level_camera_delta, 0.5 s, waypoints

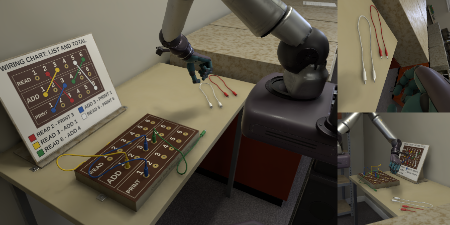R 134 462 980, 32 91 -27, 65 0 76, 7, tips 18 31 107, 18 63 108, 7 43 74, -10 40 66, -22 39 59. Base. Camera 612, 0 52 85, 100 0 0

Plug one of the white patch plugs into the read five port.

R542565550471566481499t500500500m500500500r500500500l500500500 B500500500
